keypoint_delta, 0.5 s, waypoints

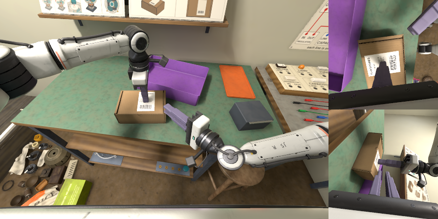R 15 391 309, -63 14 76, -7 -99 12, 13. L -83 428 397, 0 100 0, 2 0 -100, 0. Base. Head 0 52. Camera 516, 0 78 62, 100 0 0

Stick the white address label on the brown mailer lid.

R500501500500500500500500500 L500489485500500500500500500 B500500500
